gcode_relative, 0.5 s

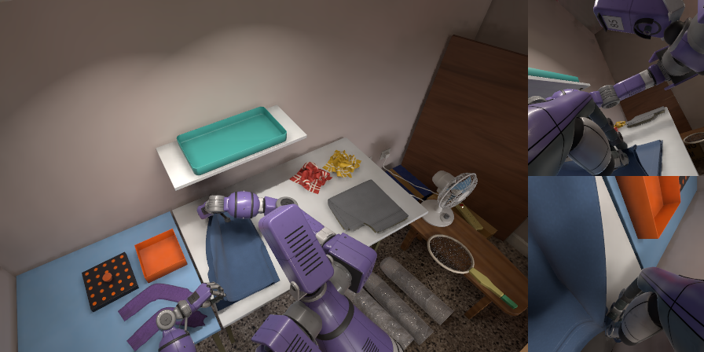R 756 -116 71, 35 -65 -68, 56 72 -40, 0, tips 15 40 125, 22 56 126, 3 52 127, -12 47 122. L 421 158 91, -28 -69 -67, 0 70 -71, 0, tips 16 -33 124, 21 -48 125, 4 -47 126, -12 -47 122. Base. Camera -59 424 1329, 44 -51 -74, -78 -63 -3

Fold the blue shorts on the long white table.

T1 G91 G1 X2.8 Y8.0 Z-17.2
T2 G91 G1 X8.6 Y22.0 Z-27.3 A8.0 B-3.2 C-0.3 S0.0
